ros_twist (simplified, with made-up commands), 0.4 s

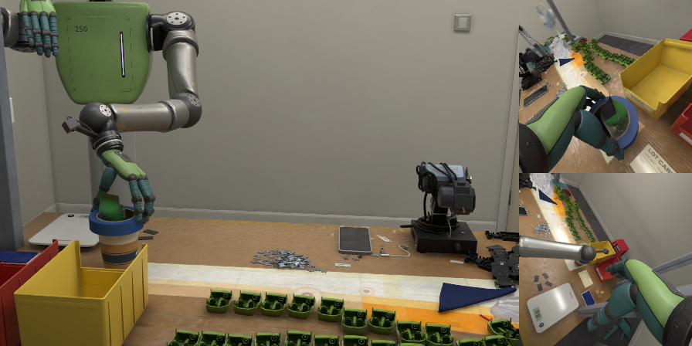R 473 -61 467, 0 0 -100, 93 37 0, 96, tips 15 -12 123, 21 106 124, 4 106 125, -13 107 122, -28 104 102. L 732 117 144, 26 -15 -95, -50 -87 0, 96, tips 15 15 122, 21 -104 125, 4 -103 125, -13 -97 122, -28 -98 106. Camera 1975 300 562, -96 9 -26, 9 100 0

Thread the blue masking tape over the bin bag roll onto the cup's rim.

right_twist: {linear: {x: 0.000, y: 0.000, z: 0.000}, angular: {x: 0.00, y: 0.00, z: 0.00}}
right_gripper: {position: 0.096}
right_thumb: {thumb_x: 0.000, thumb_y: 0.000, thumb_z: 0.000}
right_index: {index_x: 0.000, index_y: 0.000, index_z: 0.000}
right_middle: {middle_x: 0.000, middle_y: 0.000, middle_z: 0.000}
right_ring: {ring_x: 0.000, ring_y: 0.000, ring_z: 0.000}
right_little: {little_x: 0.000, little_y: 0.000, little_z: 0.000}
left_twist: {linear: {x: 0.000, y: 0.000, z: -0.010}, angular: {x: 0.00, y: 0.00, z: 0.00}}
left_gripper: {position: 0.088}
left_thumb: {thumb_x: -0.002, thumb_y: 0.003, thumb_z: 0.000}
left_index: {index_x: 0.000, index_y: 0.000, index_z: 0.000}
left_middle: {middle_x: 0.000, middle_y: 0.000, middle_z: 0.000}
left_ring: {ring_x: 0.000, ring_y: 0.000, ring_z: 0.000}
left_little: {little_x: 0.000, little_y: 0.000, little_z: 0.000}
